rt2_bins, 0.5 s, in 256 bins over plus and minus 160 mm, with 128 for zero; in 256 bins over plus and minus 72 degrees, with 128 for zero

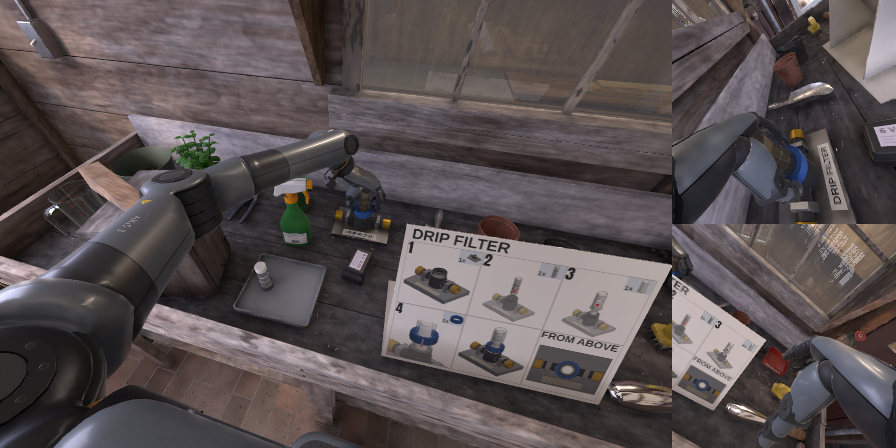R 361 -487 362, 0 0 -100, 100 0 0, 96, tips 17 -13 122, 29 106 123, 6 107 125, -18 107 121. L 699 103 88, 0 -1 -100, -38 93 -1, 50, tips 17 -14 124, 27 -80 125, 6 -81 125, -15 -75 121. Base. Head 16 47. Camera 126 22 629, 66 19 -73, 28 -96 0

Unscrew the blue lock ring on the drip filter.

0 128 128 128 128 128 128 0 128 128 128 128 128 128 128 128 128 128 128 128 127 128 129 128 128 181 167 129 122 127 128 131 128 128 131 128 128 130 128 128 128 128 128 128
